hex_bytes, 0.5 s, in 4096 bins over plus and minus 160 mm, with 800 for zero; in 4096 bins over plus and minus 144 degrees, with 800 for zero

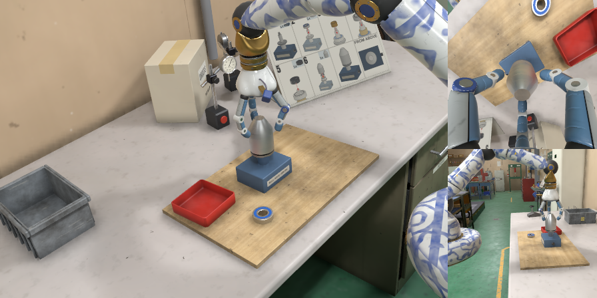R 13 571 1001, -1 100 0, -95 -1 30, 68, tips 0 -43 147, 36 21 146, -36 21 146. Base. Camera 736, -7 53 85, 99 12 0

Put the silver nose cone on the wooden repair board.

7FB80197B8008008007C1800800800800800800800800800800800800
